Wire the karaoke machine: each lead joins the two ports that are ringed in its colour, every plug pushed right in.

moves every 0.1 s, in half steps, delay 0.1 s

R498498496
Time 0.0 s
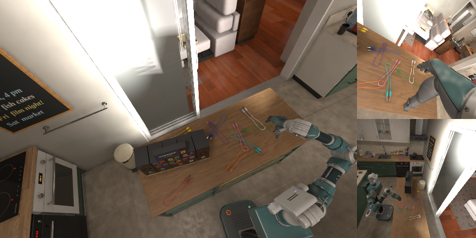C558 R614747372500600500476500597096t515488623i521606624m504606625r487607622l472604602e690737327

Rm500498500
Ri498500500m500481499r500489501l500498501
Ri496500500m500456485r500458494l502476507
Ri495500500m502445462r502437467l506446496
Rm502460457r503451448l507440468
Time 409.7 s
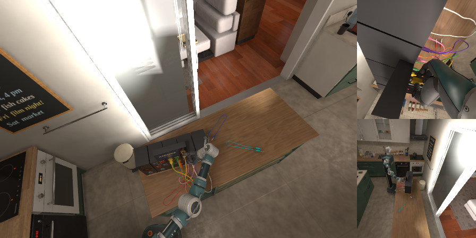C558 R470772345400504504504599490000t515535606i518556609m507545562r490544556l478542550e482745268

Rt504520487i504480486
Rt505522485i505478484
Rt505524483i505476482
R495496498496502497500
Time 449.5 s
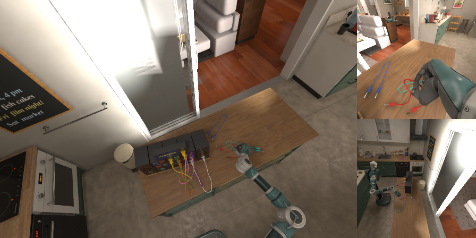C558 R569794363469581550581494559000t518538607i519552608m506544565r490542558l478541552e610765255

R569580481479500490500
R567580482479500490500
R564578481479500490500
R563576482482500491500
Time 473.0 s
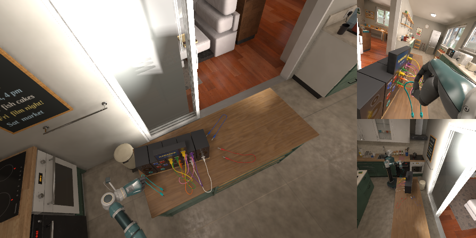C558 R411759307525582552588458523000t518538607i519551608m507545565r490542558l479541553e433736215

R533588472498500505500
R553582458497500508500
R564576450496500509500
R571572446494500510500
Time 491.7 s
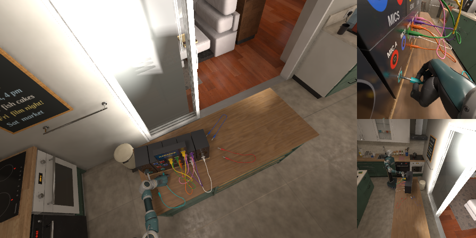C558 R425835328494588547599502510002t518534606i518557608m506545563r490543556l478542551e428773225

R499498498503500501500t502515493i503485491
R500498496
R499496494498498501500t502514493
R500494496493494499500t502510495i502489494
R500494500t501506497i501492496
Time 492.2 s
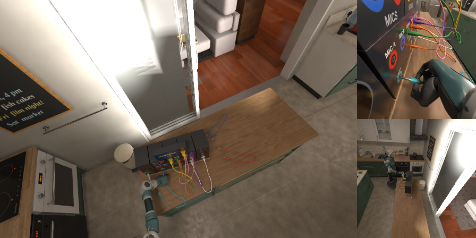C558 R425835327493588547599502511002t518534606i519557608m506545563r490543556l478542551e429773225

R497498504
R494500505t501507497
R494498505
R495496507t502509496i502490494
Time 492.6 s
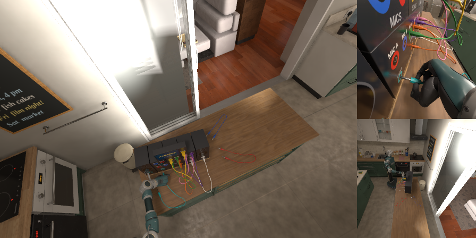C558 R425835328493589545599502513002t518534606i519557609m506545563r490543556l478542551e428772225

R497498499t502511495i502488493
hold
hold
hold
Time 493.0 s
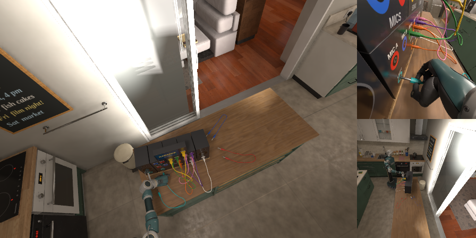C558 R426835328492589545599502513002t517534606i518557608m506545563r490543556l478542551e428772225

R497498499t503511495
hold
Rt503513494i503487492
R496498497t503514493i503485491
R497498495t503515492
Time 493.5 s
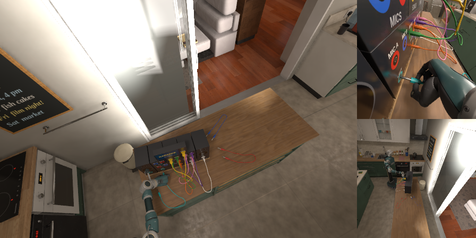C558 R425835328492589545599502513002t517534606i518557608m506545563r490543556l478542551e428772225

R499502494498502501500
R500506496498504501500t502512494i502488493
R499508498499506503500t501507497i501492496
R499508498501506502500
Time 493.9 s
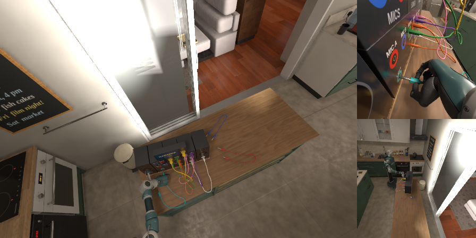C558 R426836327493589545599503511002t518534606i522556609m506545563r490543556l478542551e428773225

R498504501501504502500
R497500504
R496498506
R495498507t501508496i502491495
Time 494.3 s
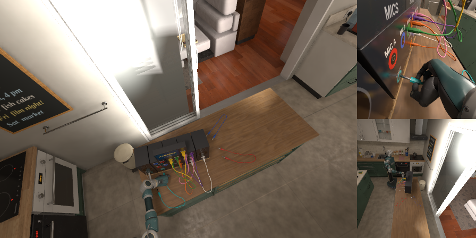C558 R426837328493589545600504508002t518534607i518557609m506545563r490543556l478542551e427774226

R493496508t501510495i502489493
R497498499t502512494i502488492
R496500497i503487492
hold
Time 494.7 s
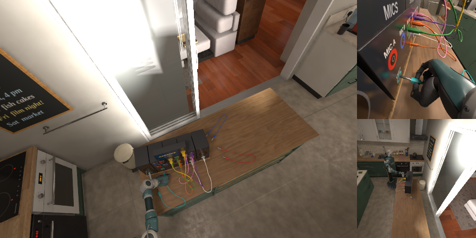C558 R426838328493589545600504508002t518534606i523556608m506545563r490543556l478542551e426774226

hold
hold
hold
Rt502510496i502490495
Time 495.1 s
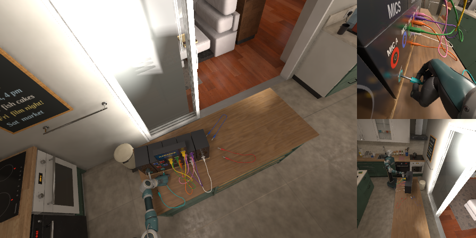C558 R425838328492589545600504509002t518534606i518556608m506545563r490543556l478542551e426774226

Rt502508497i501492496
hold
Rt502507497
Ri501492496
